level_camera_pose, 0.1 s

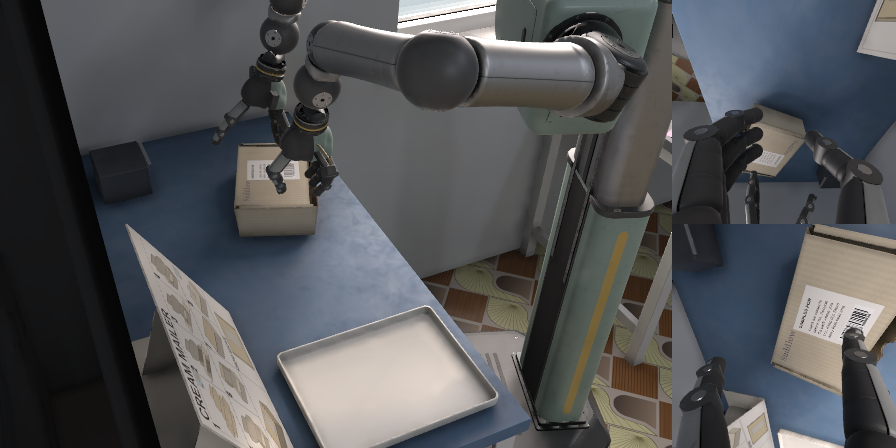R -164 843 1334, -28 95 -12, 87 30 38, 126, tips 0 -75 145, 23 74 149, 0 74 147, -23 75 146. L -58 807 1131, -15 97 20, -91 -6 -41, 46, tips 0 32 145, 23 -31 147, 0 -31 147, -23 -31 147. Base. Camera 1820, 1 62 78, 100 -1 0
R459711584472595488587530538126t500500500i500500500m500500500r500500500 L485702533485597520409494459046t500500500i500500500m500500500r500500500 B500500500

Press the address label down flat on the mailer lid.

R451714587471595492591530527126t500499500i500505496m500499500
